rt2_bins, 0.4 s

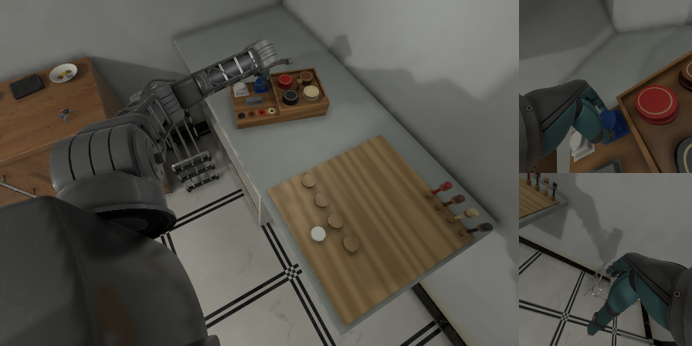R 367 -465 928, 0 0 -100, 100 0 0, 96, tips 15 -12 123, 21 106 124, 4 106 125, -13 107 122. L 416 754 834, 1 1 -100, -8 -100 -1, 24, tips 13 -20 124, 15 -72 125, 6 -45 69, -10 -42 62. Base. Head 72 64. Camera 179 59 1501, 14 42 -90, 95 -31 0

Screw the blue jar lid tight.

0 128 128 128 128 128 128 0 128 128 128 128 128 128 128 128 128 128 128 128 128 128 128 128 128 128 239 123 124 128 131 130 127 128 128 128 128 128 128 128 128 128 128 128
